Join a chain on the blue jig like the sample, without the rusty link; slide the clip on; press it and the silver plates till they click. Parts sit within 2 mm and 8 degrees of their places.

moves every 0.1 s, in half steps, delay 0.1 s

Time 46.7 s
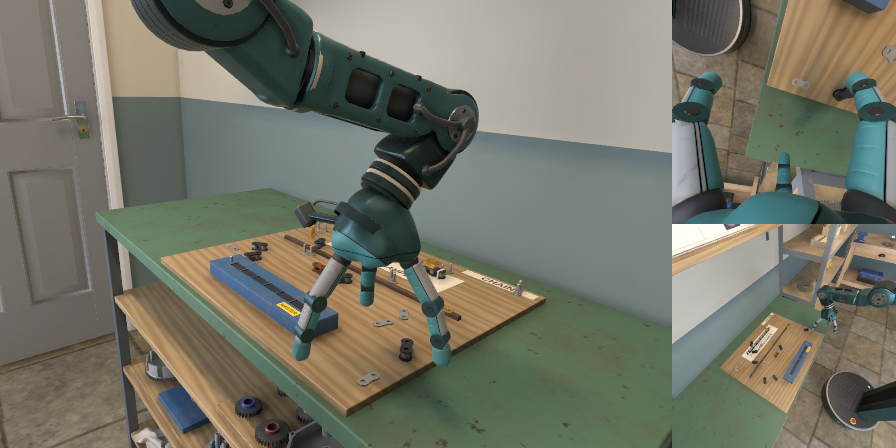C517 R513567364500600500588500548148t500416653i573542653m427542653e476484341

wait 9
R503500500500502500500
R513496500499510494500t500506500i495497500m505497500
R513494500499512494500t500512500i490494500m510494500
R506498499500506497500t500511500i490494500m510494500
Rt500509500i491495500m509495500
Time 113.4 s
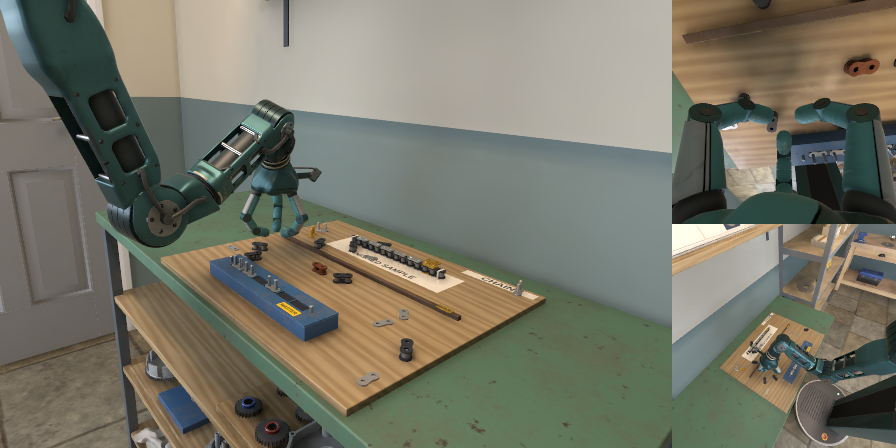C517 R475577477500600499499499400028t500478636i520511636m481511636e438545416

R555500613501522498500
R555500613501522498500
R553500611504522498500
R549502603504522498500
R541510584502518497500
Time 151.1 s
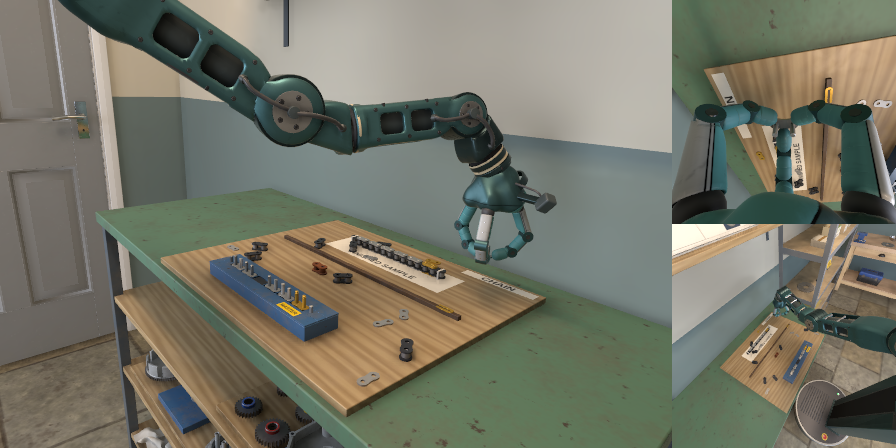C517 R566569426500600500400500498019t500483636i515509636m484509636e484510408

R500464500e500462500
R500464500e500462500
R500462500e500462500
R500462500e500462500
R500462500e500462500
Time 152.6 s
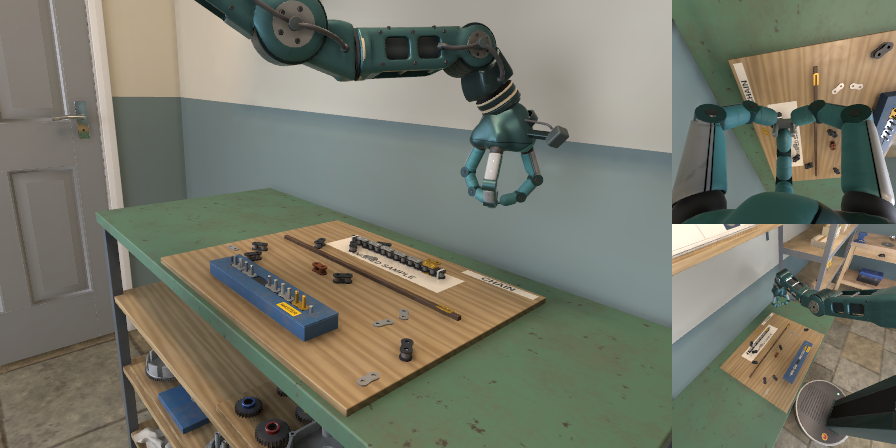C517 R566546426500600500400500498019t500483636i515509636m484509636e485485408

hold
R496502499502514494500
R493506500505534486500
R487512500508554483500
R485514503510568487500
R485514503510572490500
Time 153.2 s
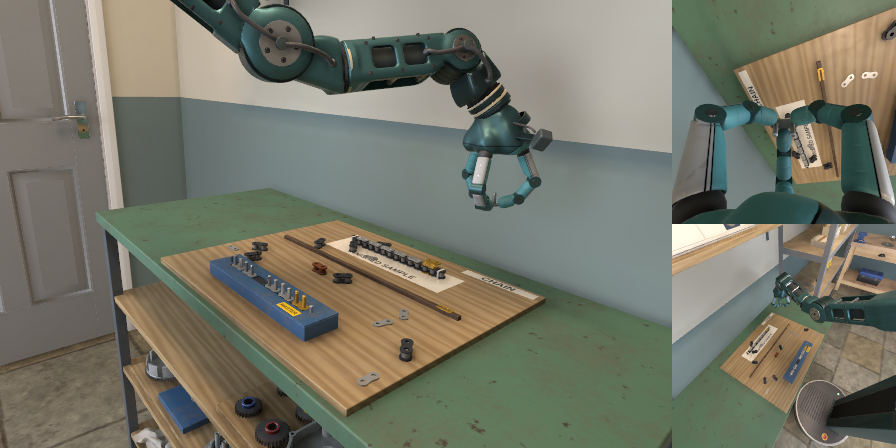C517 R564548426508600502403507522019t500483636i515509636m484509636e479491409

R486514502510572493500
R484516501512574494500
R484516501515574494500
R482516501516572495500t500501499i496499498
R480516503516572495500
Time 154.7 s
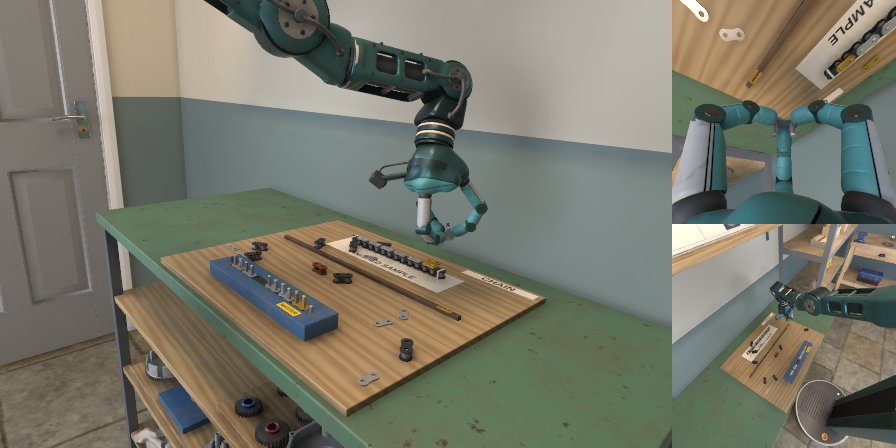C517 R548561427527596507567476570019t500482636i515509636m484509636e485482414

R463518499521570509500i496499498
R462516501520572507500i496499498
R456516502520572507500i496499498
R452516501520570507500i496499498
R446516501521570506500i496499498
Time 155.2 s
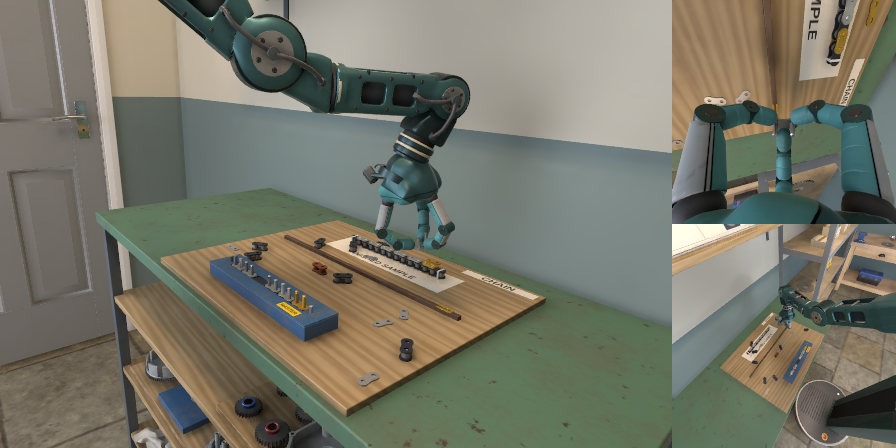C517 R537565428525596507596474507019t500482636i515509636m484509636e477495407

R442518503522572504500i497499498
R435516503522572504500i497499498
R425514503522570507500i497499498
R412510503521570509500i497499498
R404504504520570510500t500501500
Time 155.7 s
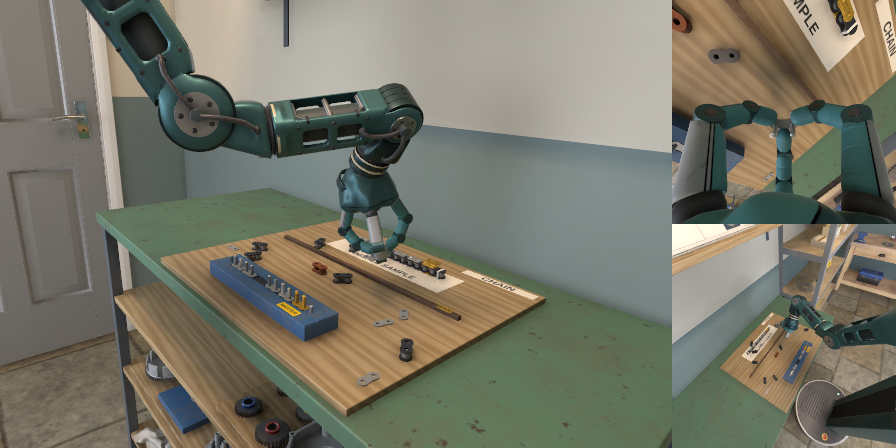C517 R517570428525596509575487435019t500482636i515509636m484509636e449516396

R391502504517566513500
R382500505513560515500i497499498
R383500508503550522500i497499498m505497496
R386502508494540531500i497499498
R407512507491528528500t500501499i497499498
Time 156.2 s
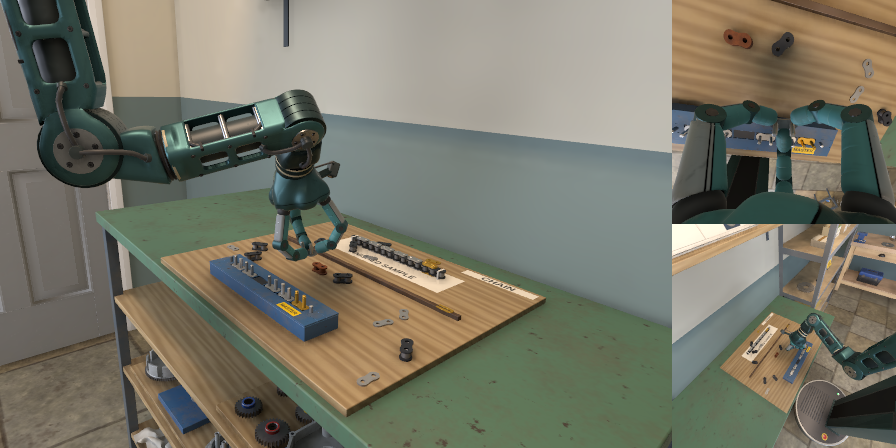C517 R486570430513599506529502404019t500482636i515509636m484509636e419523390

R431526505491516521500i497499499m505497497
R459532501495508514500i497499498
R483530499i497499498
R496518499i497499498
R499508502i497499499
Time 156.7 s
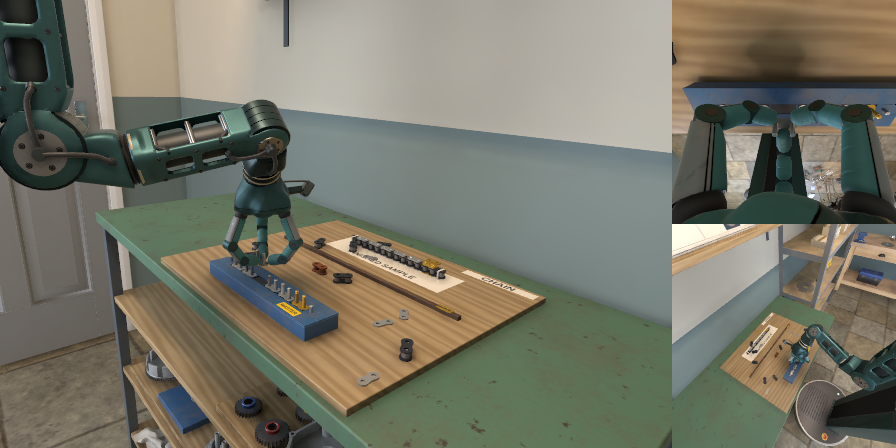C517 R472577430500600500518500402019t500482636i515509636m484509636e414523388

Ri497499499
Ri497499498
Ri497499498
R501506498i497499498
R501516498i497499498
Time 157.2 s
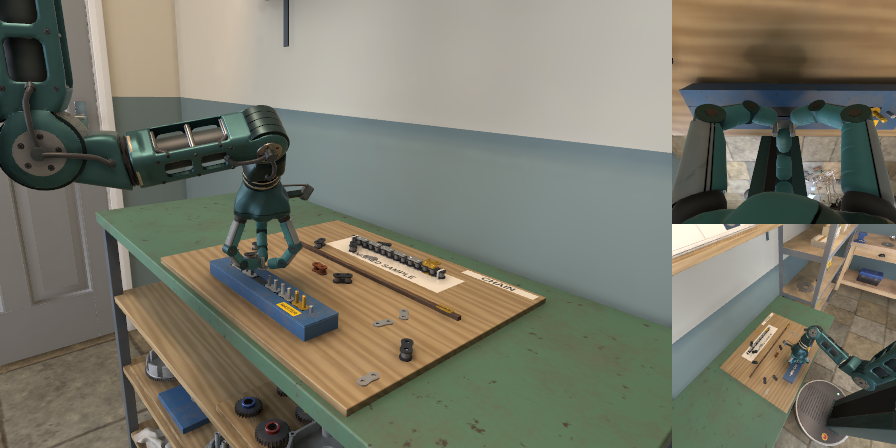C517 R472577430500600500518500402019t500482636i515509636m484509636e414523388

R501522498i497499498
R500522500i497500498
R500520500i497500498
R500514500i497500499
R500508500i497500499
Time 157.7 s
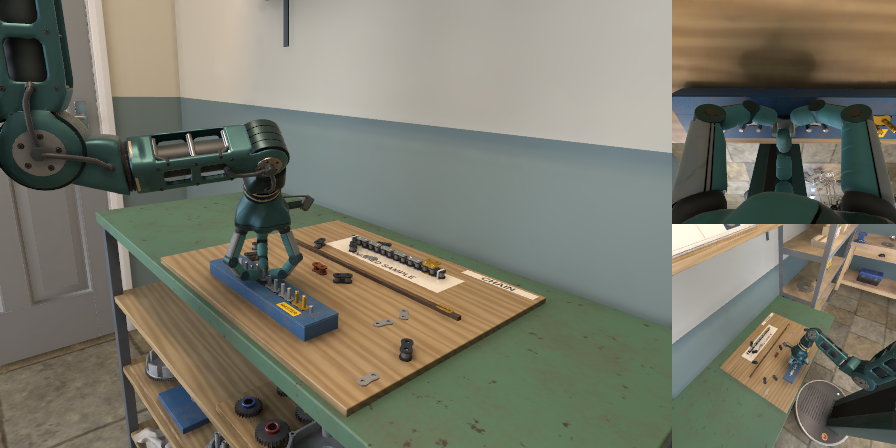C517 R473583430500600500518500402019t500482636i515509636m484509636e414523388

Ri497500499m504497497
Ri499500500m502499499
R500500500499500502500t500499500i501500500m499500500
Ri501501500
Rt500498500i502501500m498501500
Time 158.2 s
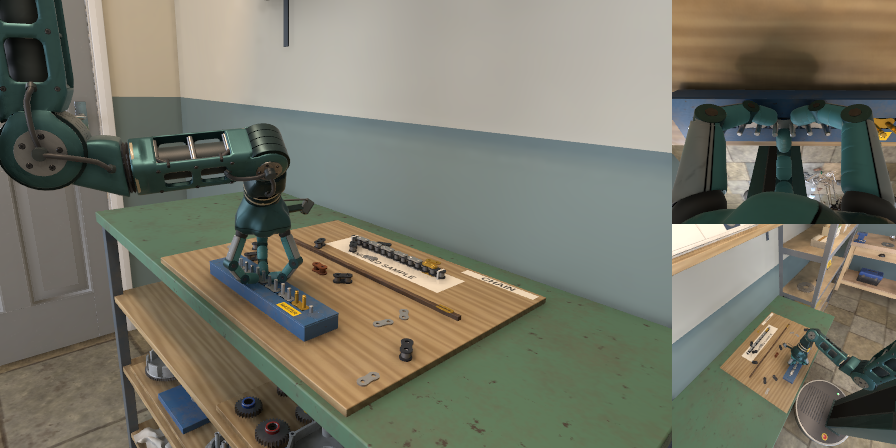C517 R473584430500600500518500402020t500482636i515509636m484509636e415523388

Rm499501500
hold
hold
R500474500
R499454504500496500500t500498500i502501500m498501500
R495464519500482500500t500496500i504502500m497502500
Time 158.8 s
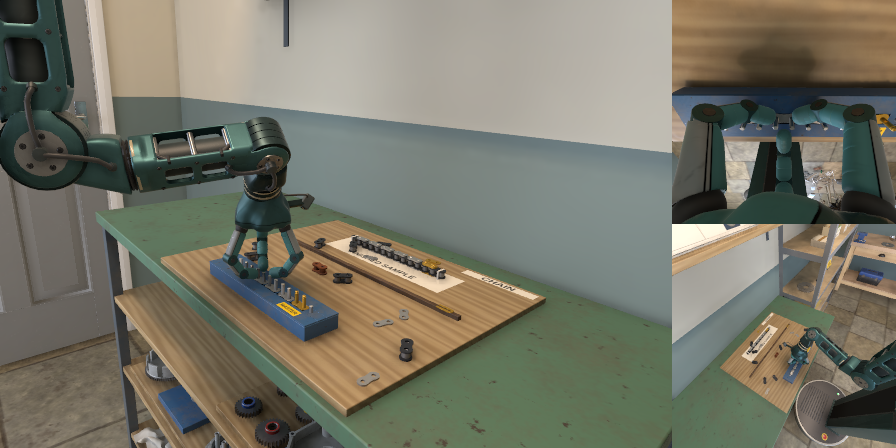C517 R473580430500600500518500402023t500480636i517510636m483510636e415523388

R491484538500466500500
R484496561500448500500
R479500580500434500500m499501500
R476502590500426500500
R475502592502426501500
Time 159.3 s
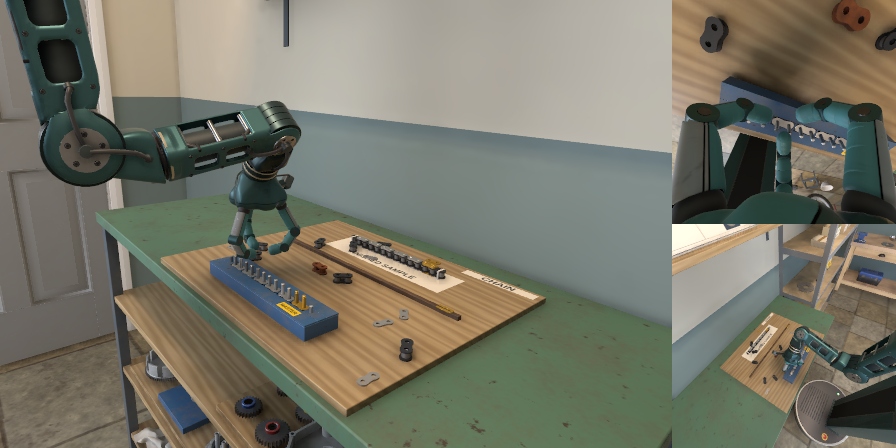C517 R468577445501600499559499420031t500476636i521512636m479512636e422522393

R473500591500428503500
R475500589500430503500
R480512575502442501500
R485522559502456501500
R490528533502476501500
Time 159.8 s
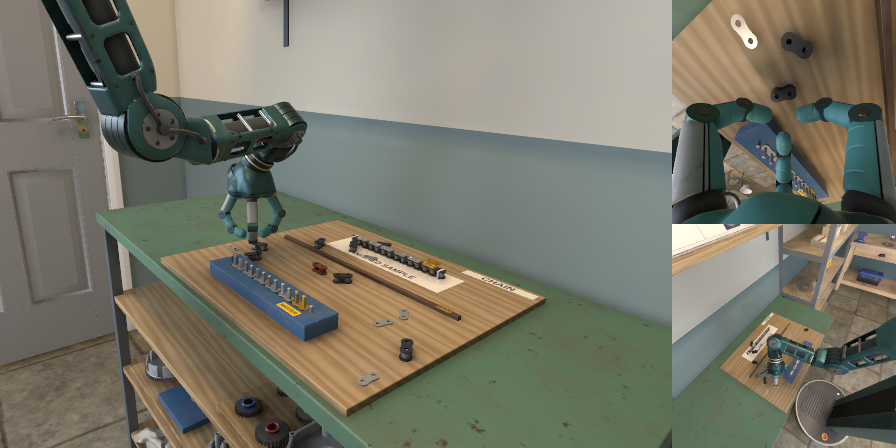C517 R461579468500600499595499469031t500476636i521512636m479512636e435518411

R496526512502490501500t500499500
R500516500
hold
R501500498
hold
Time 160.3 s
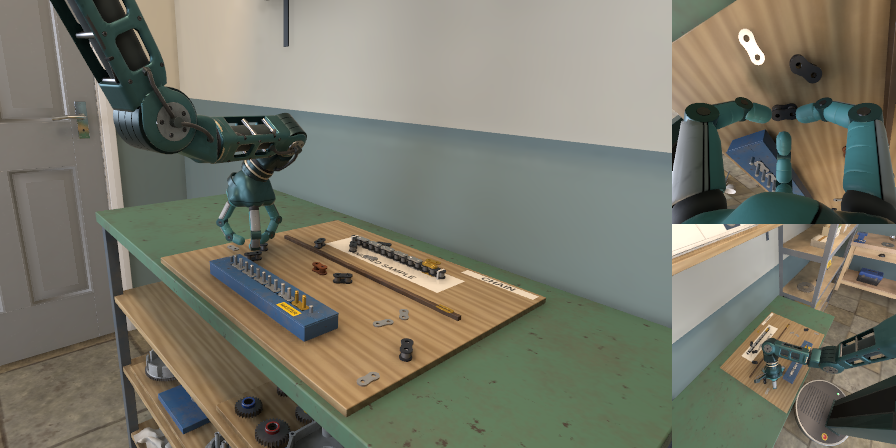C517 R461583471500600500597500477032t500476636i521512636m479512636e437516416

R500502500
R500512500
R501522498
R503524500
R501522498
R500518500
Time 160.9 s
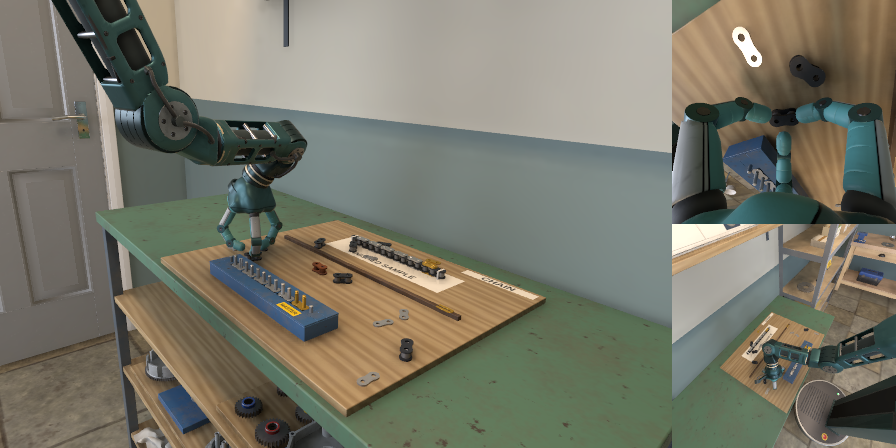C517 R461587471500600500597500477032t500476636i521512636m479512636e438515416

R500512500
hold
hold
R500500500t500503500i498499500m502499500
R500500500500502500500t500505500i496498500m504498500
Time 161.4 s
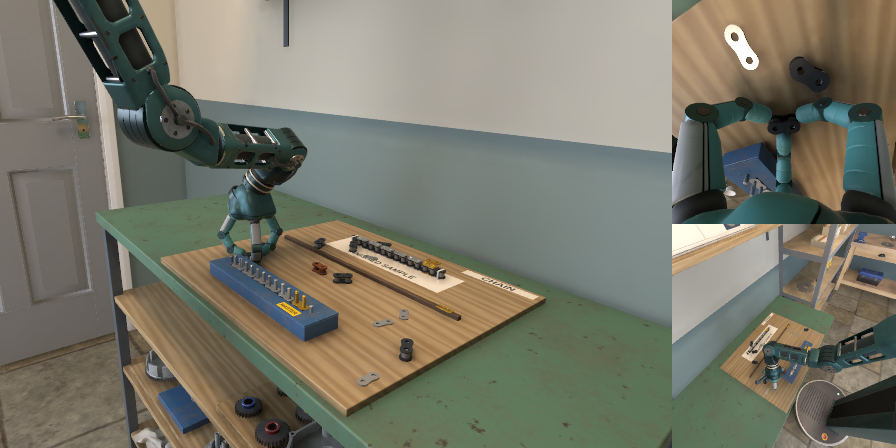C517 R461590470500600500597500477032t500476636i521512636m479512636e438515417

hold
Rt500504500i496498500m504498500
Rt500503501i496498500m504498500
Rt500498501i499500500m501500500
Rt500500499i497498498m503498498
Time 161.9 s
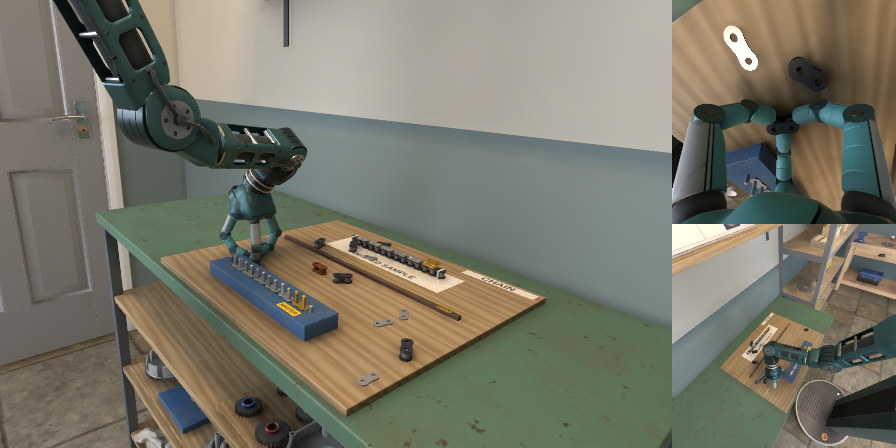C517 R461590471500600500597500476022t500481637i517510637m483510637e438515417

Rt500501498i496498497m504497497
hold
Rt500503499i495497498m505497498
hold
hold
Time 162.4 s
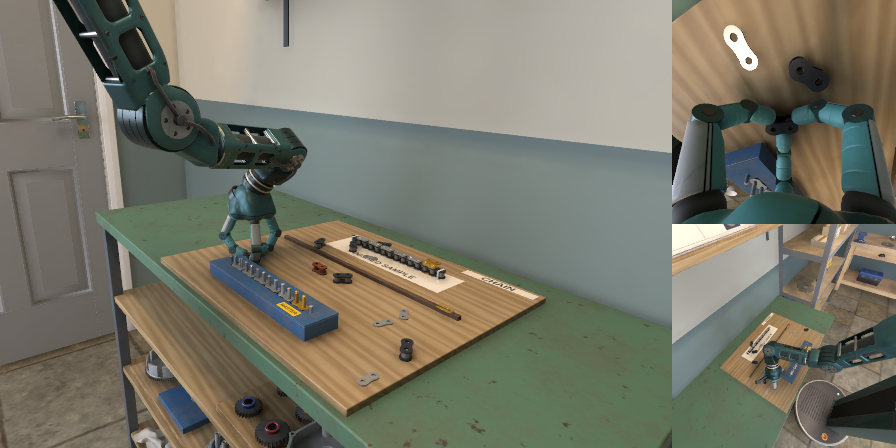C517 R461590470500600500597500476022t500480636i516509636m483510636e438515417

R500492500m505497497
R500480500i496498497
R501458496500504500500
R501442488500512500500
R502446468500534500500
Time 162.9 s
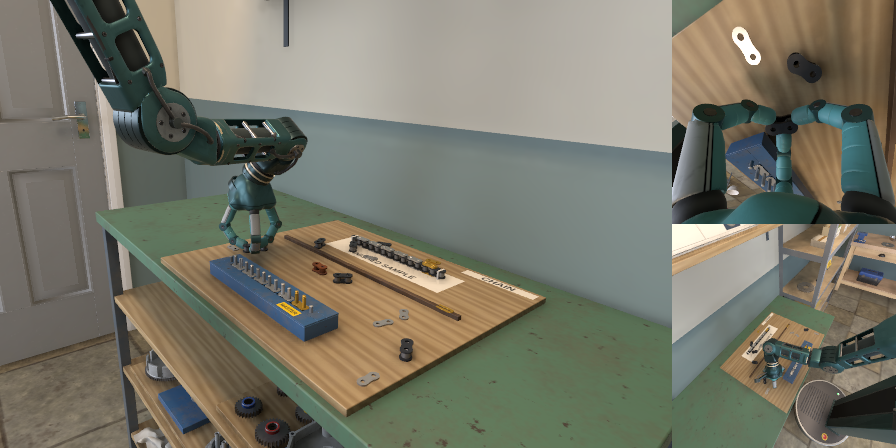C517 R461581469500600500596500472022t500481636i516509636m483510637e437517414

R502462451500556500500
R504480442500568500500
R503494440500570500500
R503500440498570499500
R504502442498570499500
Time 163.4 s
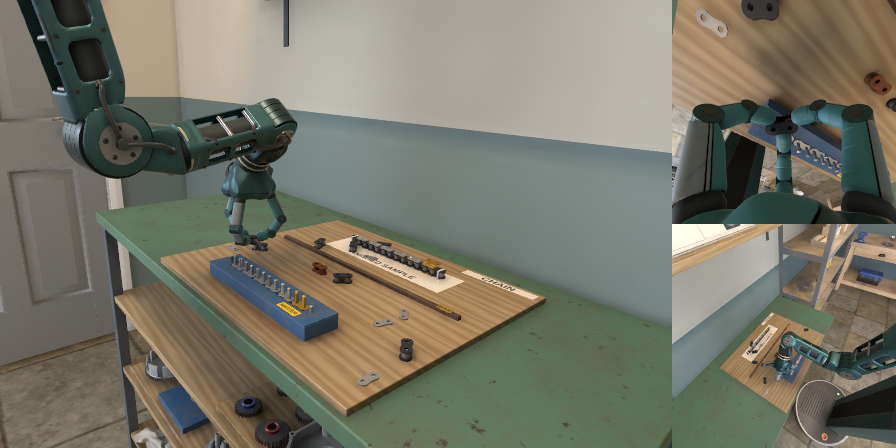C517 R462576456500600500568500427022t500481636i516509636m483510637e427521400

R504500445500566500500
R503500450500562500500
R503500457498554499500
R503502467498542499500
R501504478500528497500
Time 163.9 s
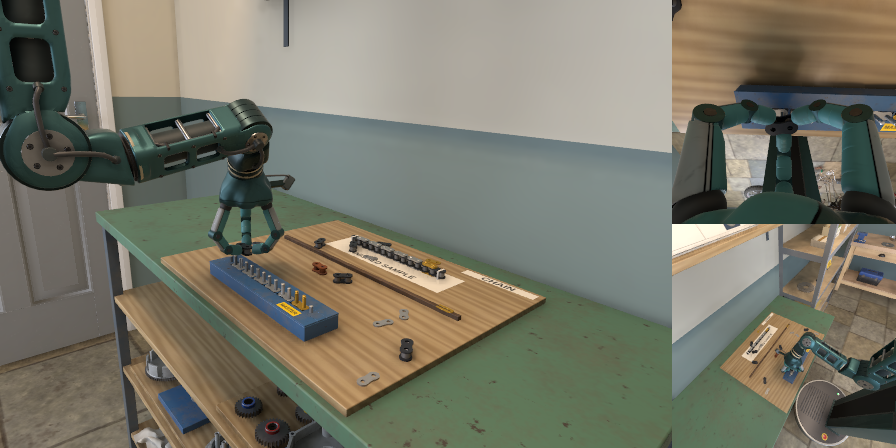C517 R463576442499600500517500401022t500481636i516509636m483510637e414523387

R501504488501516498500
R501502496500508500500
hold
R500500500
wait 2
R498504499
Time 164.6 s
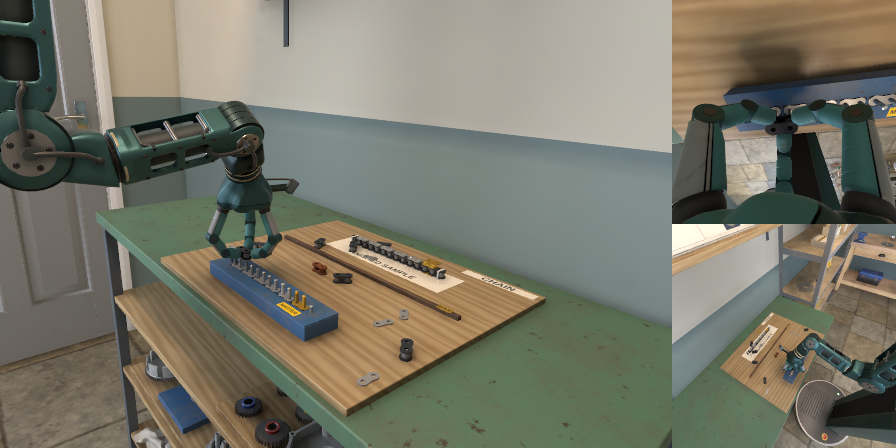C517 R464577440500600500505500400022t500481636i516509636m483510637e410523385

R498506499
R500510500
R500512500
R500514500
R500516500
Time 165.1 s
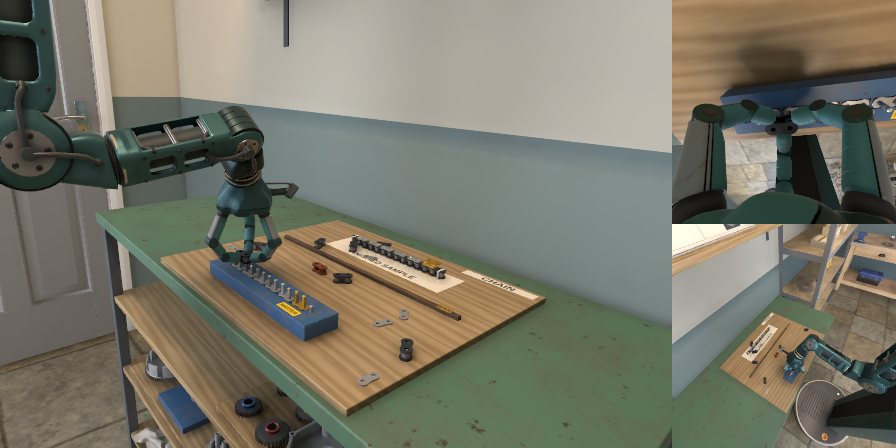C517 R463579440500600500505500400022t500481636i516509636m483510637e410522385

R500518500
R500516500
hold
R500502500t500501499i497499498m504498498
Ri499500499m501499499
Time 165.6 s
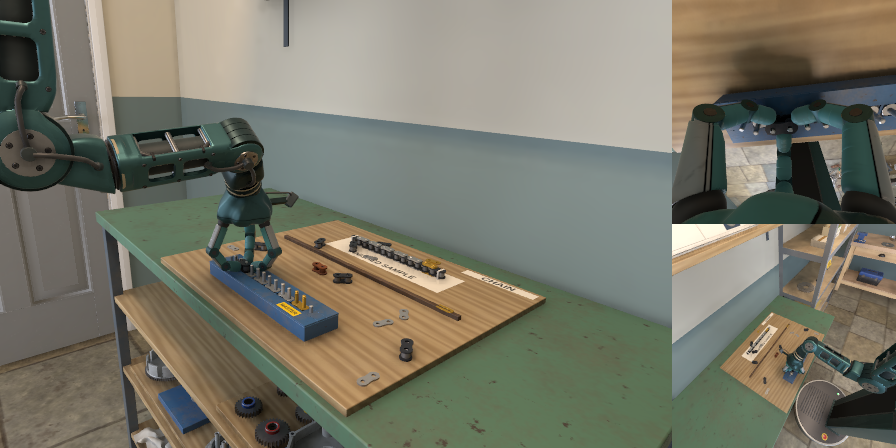C517 R463583440500600500505500400022t500481636i516509636m483510637e410522385

Rt500499500i501500500m499500500
Rt500498500i501501500m499501500
Rt500497500i502501500m498501500
Rt500497500i502501500m498501500
Ri502501500
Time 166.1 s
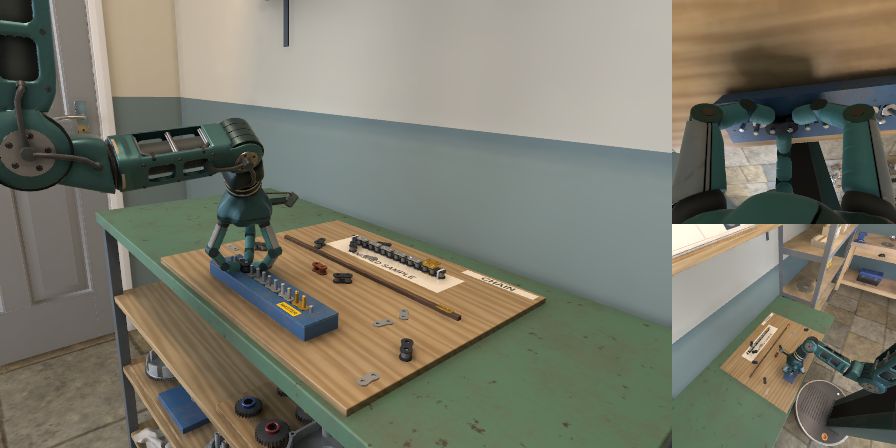C517 R463583440500600500505500400026t500478636i518510636m481511637e410522385

Ri502501500
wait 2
R500474500
R500450503500498500500t500499501i501501500m499501500
R499456514500492500500
R500474533500482500500t500499500
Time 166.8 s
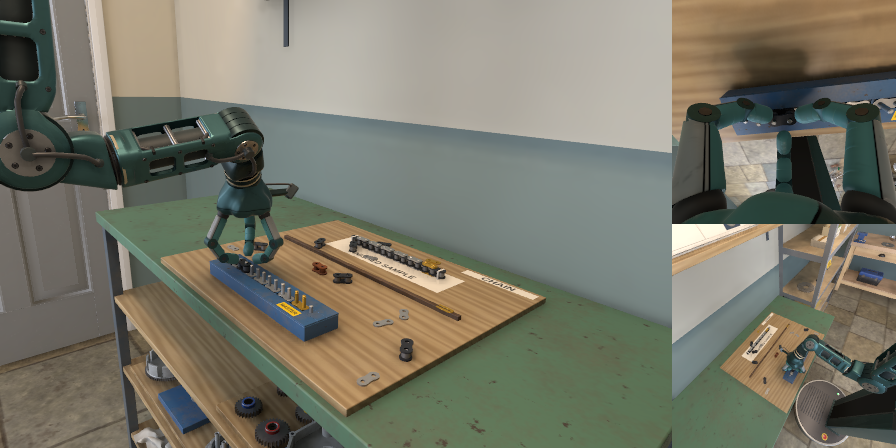C517 R463577440500600500506500400029t500477636i520511637m480512637e410522385

R502494567500464500500
R501508597499450502500
R502508612499446502500
R499504616500446500500
R499500613502448501500
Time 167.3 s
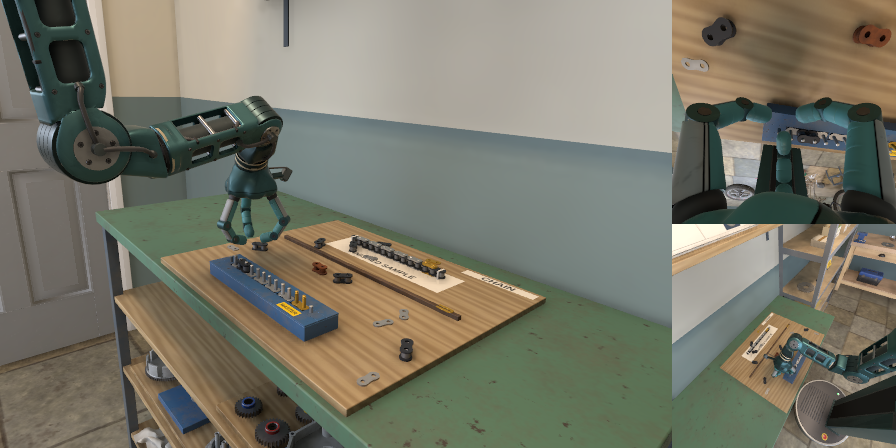C517 R463575460500600499540499409031t500476636i521512637m479512637e424522397

R498502604502452501500
R498516582502464501500
R500530556502476501500
R502534527
R501528508503498500500
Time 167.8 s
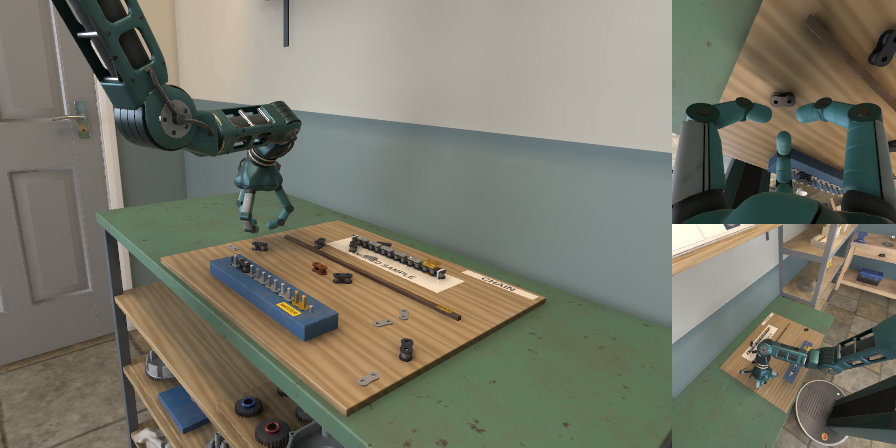C517 R463580486500600499573499431031t500476636i521512637m479512637e438514421

R500514500
R500504497
hold
hold
hold
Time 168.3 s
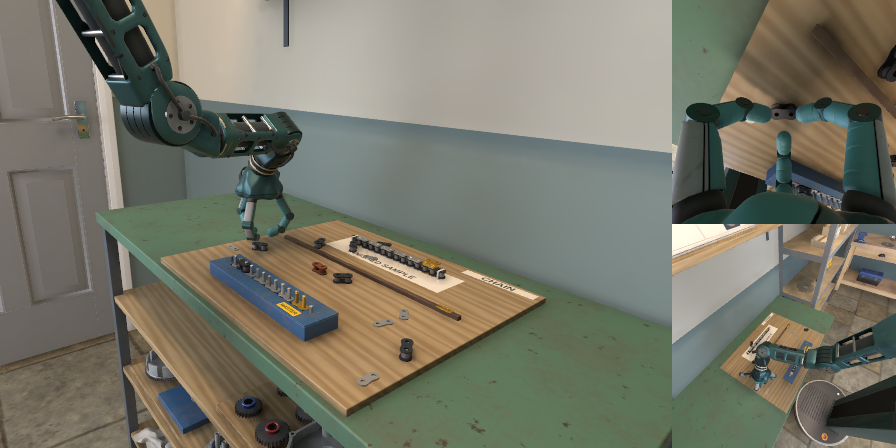C517 R463583486500600500573500431031t500476636i521512637m479512637e438514420

hold
R500512500
R500522500
R500526500
R500524500
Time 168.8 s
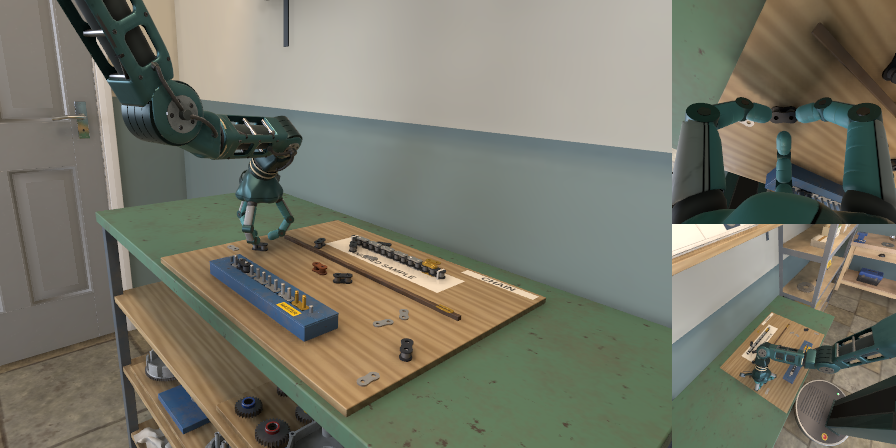C517 R463586486500600500573500431031t500476636i521512637m479512637e438513421

R500518500
R500512500
hold
hold
hold
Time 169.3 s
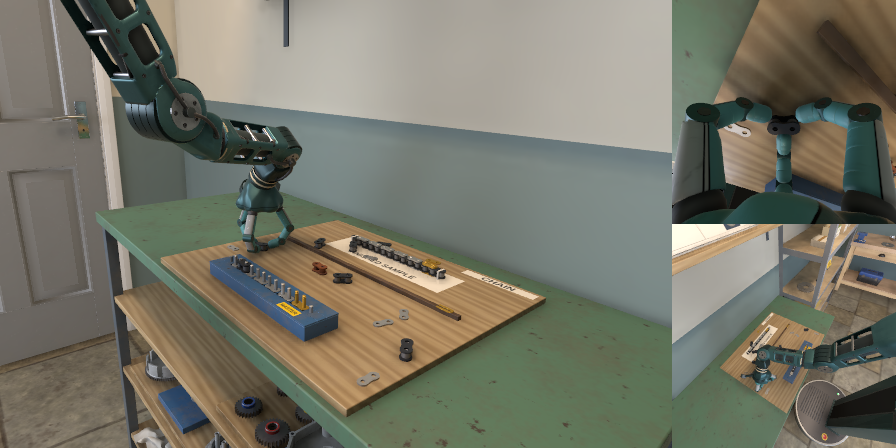C517 R463590486500600500573500431031t500476636i521512637m479512637e439513422

Rt500505500i496497500m505497500
hold
Rt500505500i496497500
Rt500501500i495497500
Rt500500499i498499499m503498498
Rt500501498i496498497m505497496
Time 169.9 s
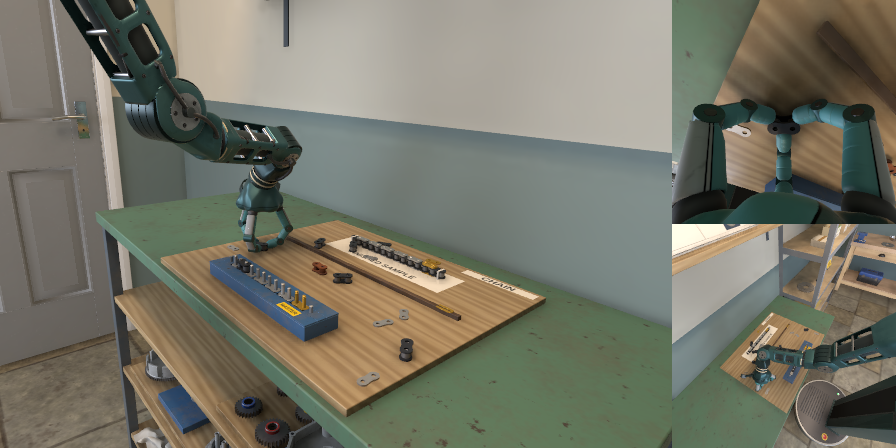C517 R463590486500600500573500431023t500480637i517510637m483510638e439513422

Ri498499498m504497497
Rt500501499i498499498
hold
Rm503498498
hold
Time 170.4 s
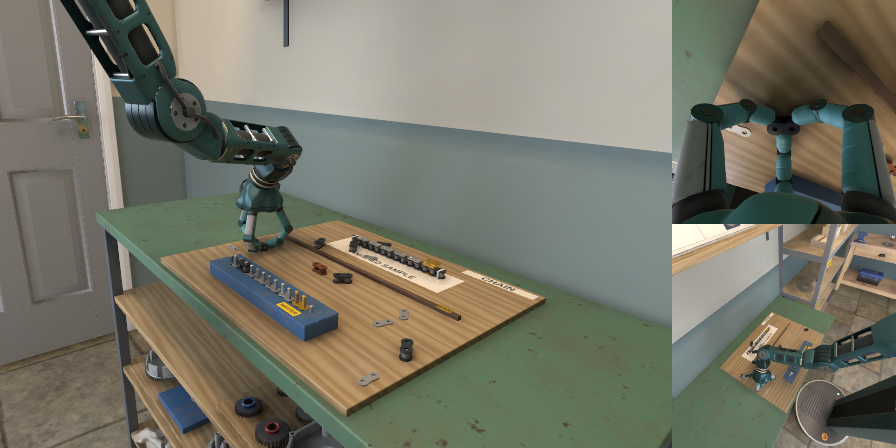C517 R463590486500600500573500431023t500480636i517510636m483510636e439513422

R500496500
R500486500i497498498
R501468496500502500500
R502446491m503497498
R506440469500506500500
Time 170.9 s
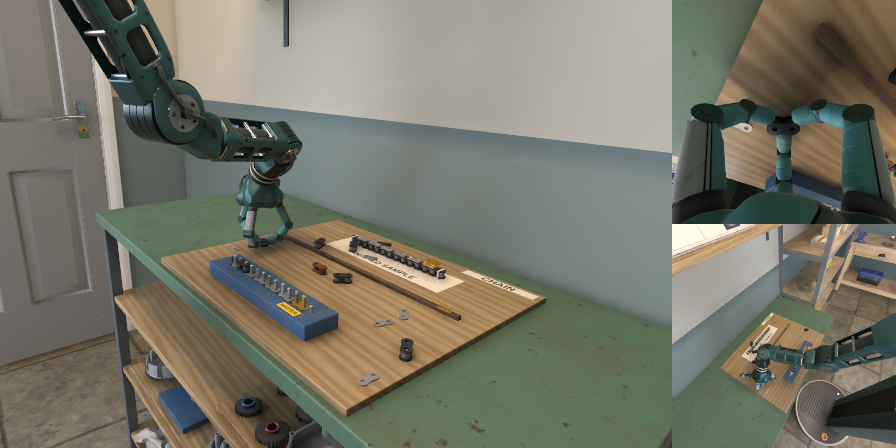C517 R463586486500600500572500431023t500480636i517510636m483510636e438514421

R514454433500516500500m504497498
R520474402499524502500t500502500m504497498
R522490386499528502500t500502499i496498497
R523500381500532500500
R522502383498534499500m504497498
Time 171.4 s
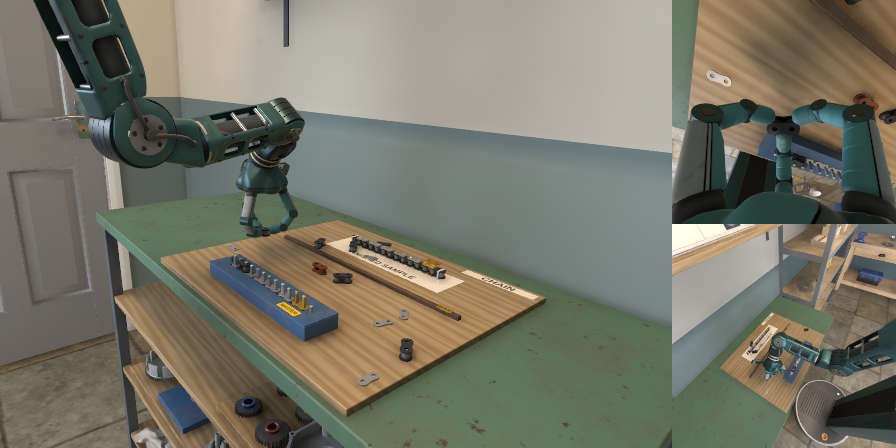C517 R467576466500600501560501420023t500480636i517510636m483510636e431520405

R522502386497536500500m504497498
R522502389497540500500m504497498
R520502399497538500500m504497498
R517502415498534499500m504496497
R513504437498526499500
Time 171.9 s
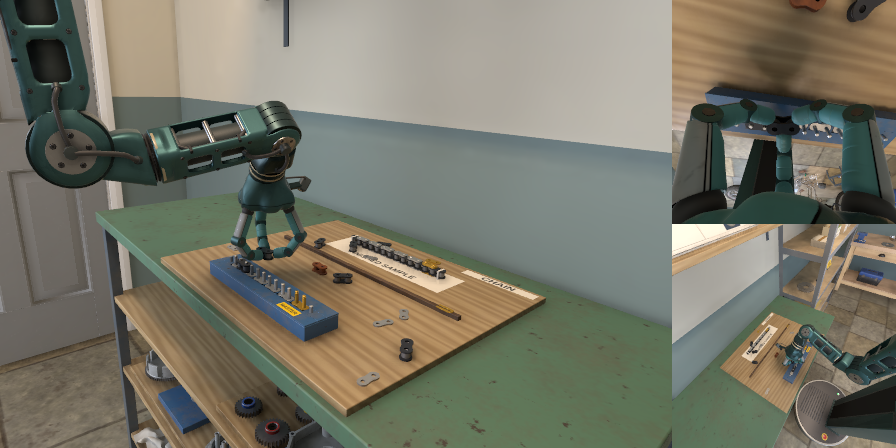C517 R473576436500600501529501404022t500480636i517510636m483510637e419523390

R508506460497516500500
R505504481497508500500i497497498m504496498
R502502494m504496498
Ri497497498m504496498
Ri497497498m504496498
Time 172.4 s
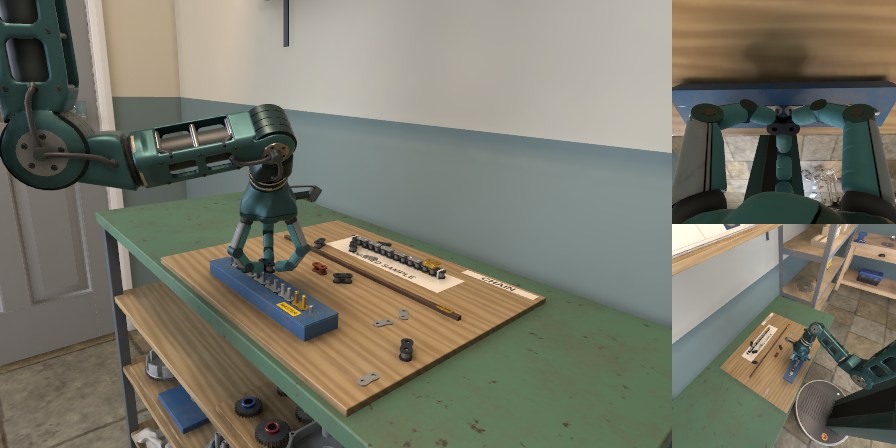C517 R476577426500600500516500401022t500480636i517510636m483510636e416523389

Ri497497498m504496498
R500502500i497497498m504496498
R500504500i497497498m504496497
R500508500i497497498m504496497
R501510498i497497498m504496497
R501514498i497497498m504496498
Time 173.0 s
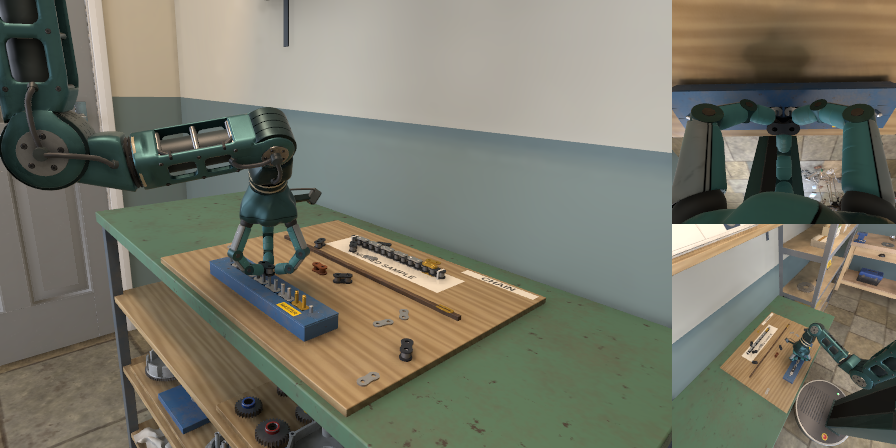C517 R475578426500600500516500401022t500480636i517510636m483510636e415523389

R500516500i497497498m504496498
R500516500i497497498m503496498
R500516500i497497498m504496498
R500512500i497497498m504496498
R500506500i497497498m504496498
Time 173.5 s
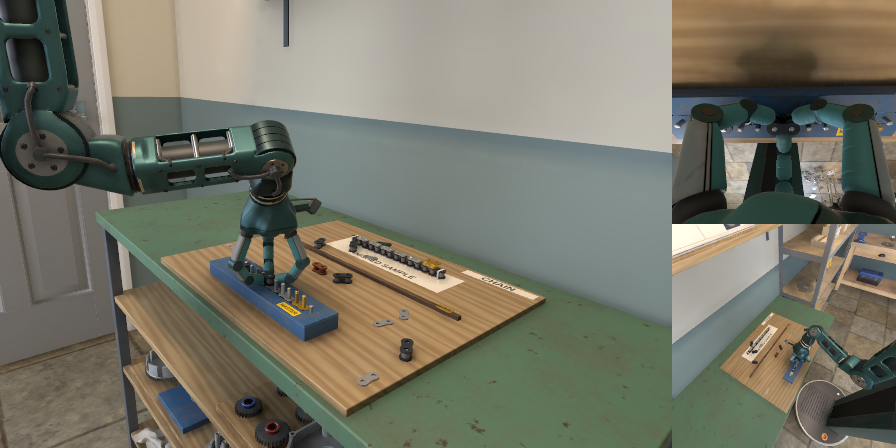C517 R476582426500600500516500401023t500480636i517510636m483510637e416523389

Rt500501500i498499499m502498499
Rt500500499i499500500m501500500
Rt500499500i501501500m499500500
Rt500498500i502501500m499501500
Rt500498500m498501499
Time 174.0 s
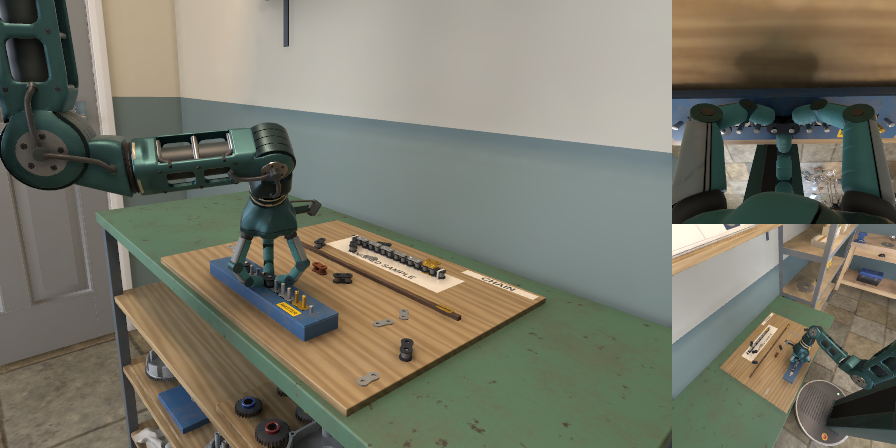C517 R476583426500600500516500401025t500479636i518510636m482510637e415523389

Rt500498500
Rt500499500
Ri501501500m499501500
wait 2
R500478500
R503458502t500499501i502501500m499501500
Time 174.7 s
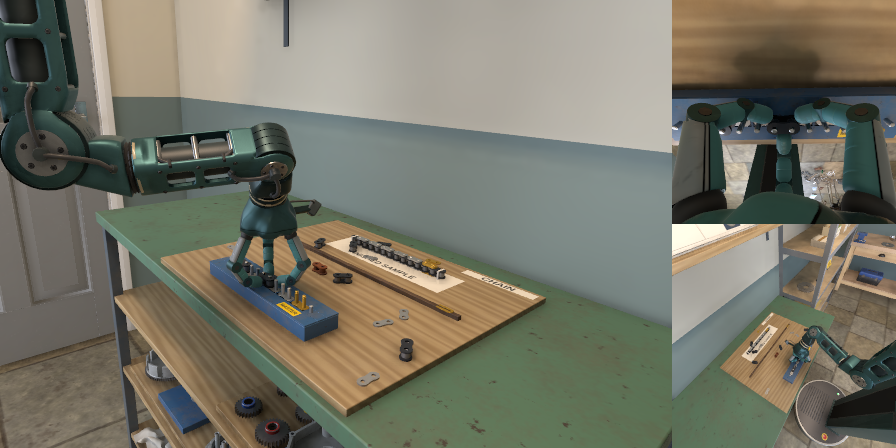C517 R475582426500600500516500401029t500477636i519511636m480511637e415523389

R523468513500502500500
R545488524500506500500
R571498539500510500500t500499500
R589500551500512500500
R597498554500514500500
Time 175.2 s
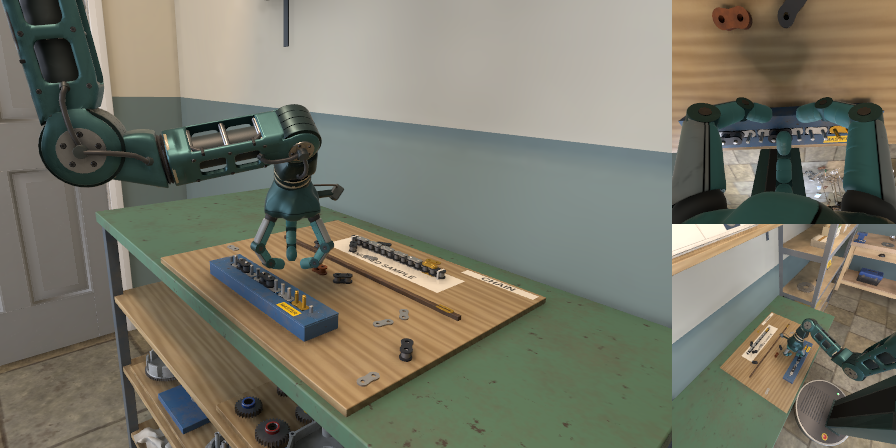C517 R490577434500600499509499400032t500476637i521512637m479512637e430522394

R591500549501512498500
R572512540501510498500
R549524528501508498500
R526528515
R509526505
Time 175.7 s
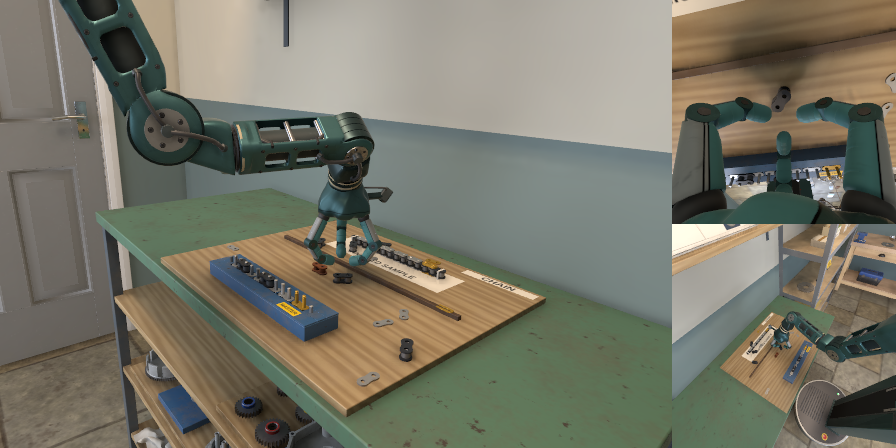C517 R507580444500600499501499400032t500476637i521512637m479512637e446517401

hold
R498504499
hold
R500500500
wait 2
R500512500
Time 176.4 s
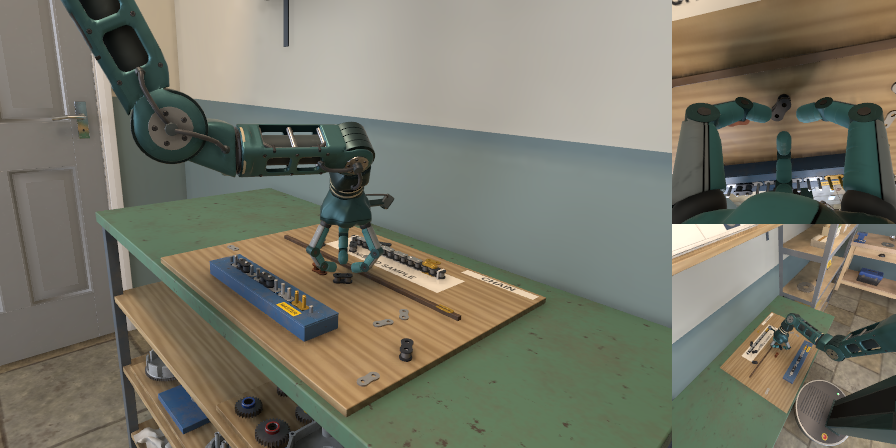C517 R507583444500600500501500400032t500476637i521512637m479512637e447516402

R500524500
R500526500
R500522500
R500518500
R500512500
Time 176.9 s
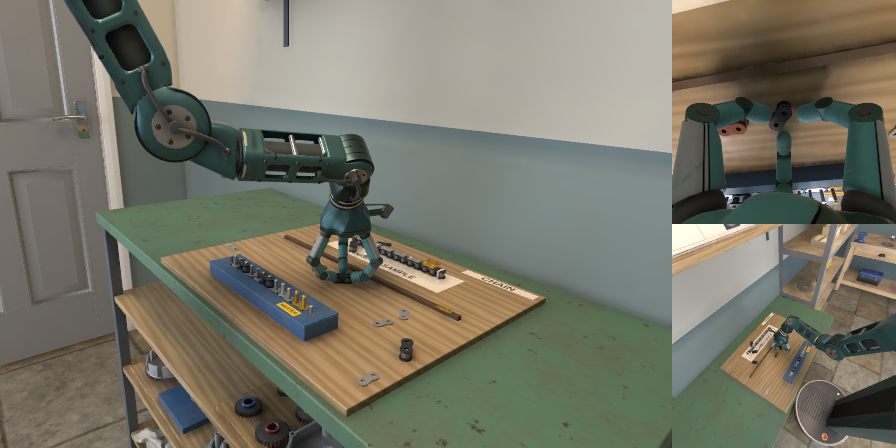C517 R507589444500600500501500400032t500476637i521512637m479512637e448516402

R498506499
hold
R500500500
Rt500503500i498499500m503499500
Rt500505500i496497500m504497500
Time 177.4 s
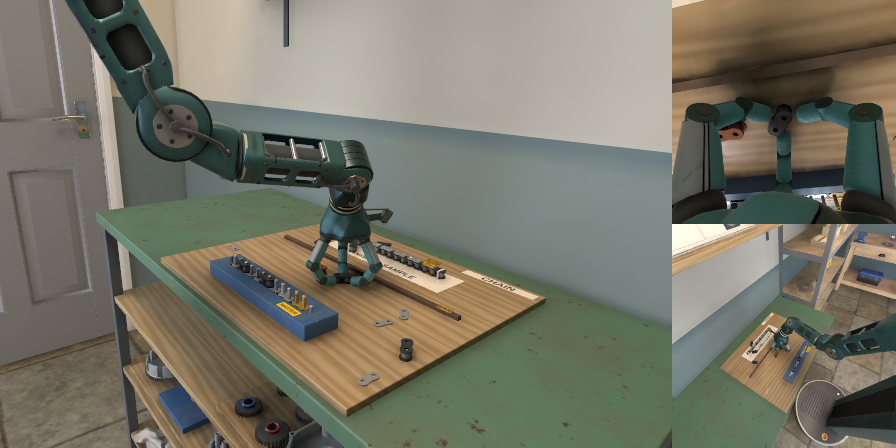C517 R507590444500600500501500400032t500476637i521512637m479512637e448516402

Rt500505500
Rt500504500i496497500m505497500
Rt500499500i496497500m501500500
Rt500500499i498499499m502499499
Rt500502497i496498496m505497496
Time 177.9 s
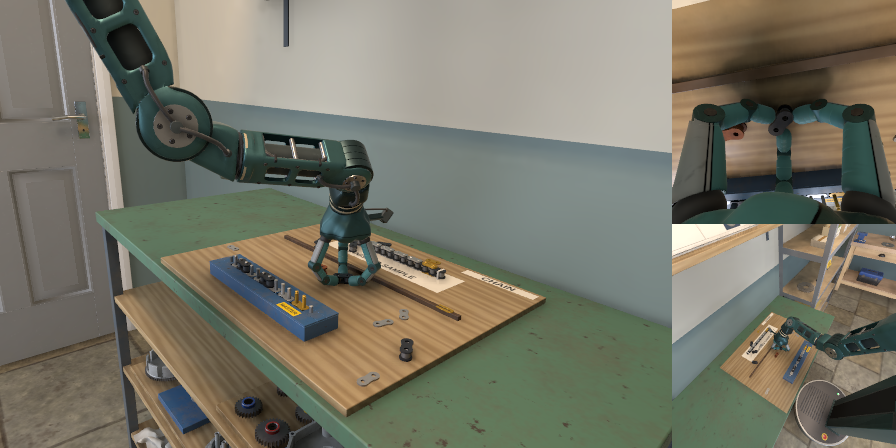C517 R507590444500600500501500400023t500479637i517510637m483510637e448515402

Rt500503498i498499497m503498497
Rt500503499i498499499m503498499
Rm502499499
hold
Rm502498499
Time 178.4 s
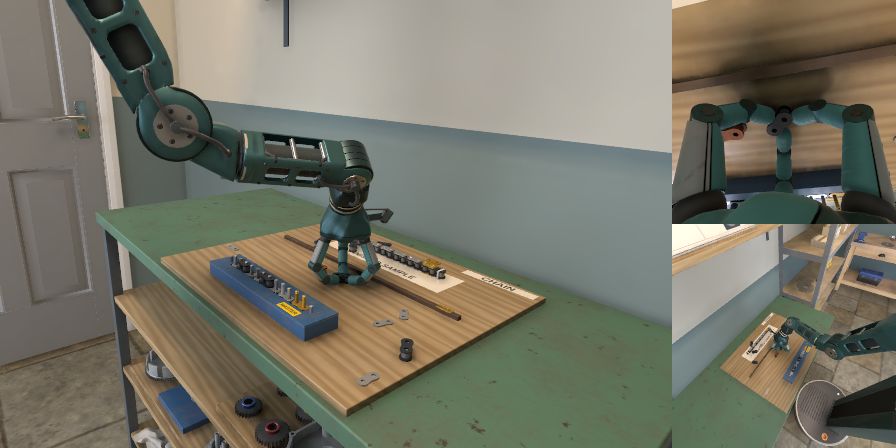C517 R507590444500600500501500400022t500479636i516509636m484509636e448515402

hold
hold
R500492500
R500478500
R498458496500502500500
R494442488500506500500i499498499m501498499
